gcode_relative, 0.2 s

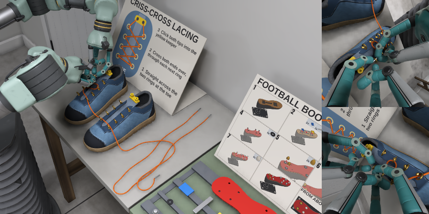R 499 142 113, 61 39 -69, -57 -39 -72, 8, tips 0 24 111, 6 3 144, -5 3 144. L 514 157 120, -31 -37 -87, -78 -43 46, 21, tips 0 -28 100, 12 -7 146, -12 -7 146. Base. Camera 461 -954 1000, 18 69 -70, 97 -26 0

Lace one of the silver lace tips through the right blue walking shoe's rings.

T1 G91 G1 X0.0 Y0.0 Z0.0 A0.0 B0.0 C0.0 S16.2
T2 G91 G1 X-0.6 Y0.3 Z-1.0 A0.0 B0.0 C0.0 S20.6
